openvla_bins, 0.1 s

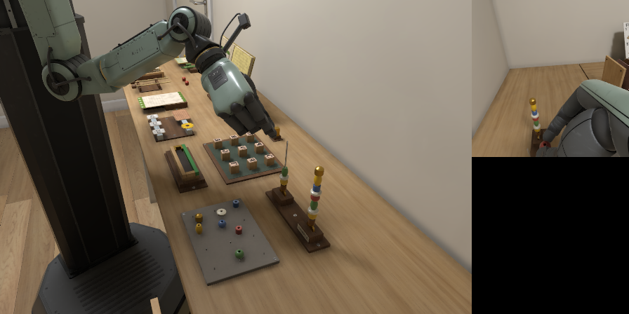R 66 -59 706, 62 65 44, 3 54 -84, 2, tips 20 40 149, 21 70 151, 8 54 77, -14 51 68. Camera 528, 0 -84 -54

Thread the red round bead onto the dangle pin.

136 129 128 128 128 128 0 128 128 128 128 128 128 128 128 128 128 128 128
